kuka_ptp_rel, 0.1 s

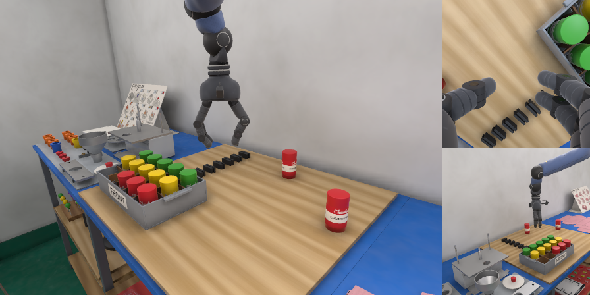R joints 116 18 -116 100 -69 22 26, 753 -4 166, -2 0 -100, -82 57 1, 54, tips 0 -38 176, 15 38 178, -15 38 178. Torso joints 622. Base. Camera 373 -635 388, 49 81 -32, 85 -53 -5

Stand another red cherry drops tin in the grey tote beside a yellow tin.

PTP_REL {A1 -0.41, A2 -0.46, A3 -0.97, A4 -3.30, A5 0.00, A6 0.75, A7 -2.82}
GRIP(54.0)
